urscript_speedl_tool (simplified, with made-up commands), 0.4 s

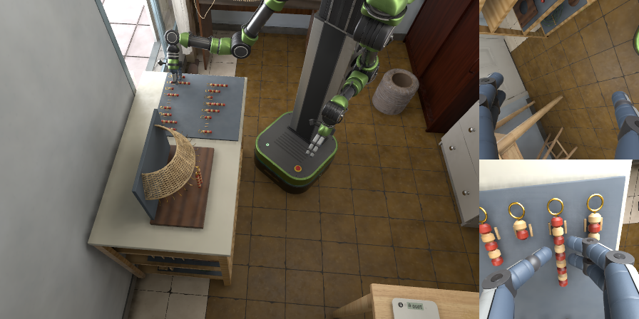R -337 1303 1265, 0 100 0, 8 0 100, 18, tips 0 -18 145, 12 17 147, -12 17 146. L 368 1317 831, -31 85 -42, 51 53 68, 126, tips 0 75 145, 12 -74 147, -12 -74 146. Base. Camera 1340, 0 86 51, 100 0 0

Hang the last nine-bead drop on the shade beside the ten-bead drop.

right: speedl(in_tool([0.000, 0.001, 0.020, 0.00, 0.00, 0.00]), a=5)
right: rq_move(220)
right: set_thumb([0.000, 0.000, 0.000])
right: set_index([0.000, 0.000, 0.000])
right: set_middle([0.000, 0.000, 0.000])
left: speedl(in_tool([0.000, 0.000, 0.000, 0.00, 0.00, 0.00]), a=5)
left: rq_move(0)
left: set_thumb([0.000, 0.000, 0.000])
left: set_index([0.000, 0.000, 0.000])
left: set_middle([0.000, 0.000, 0.000])
set_base([0.000, 0.000, 0.000])
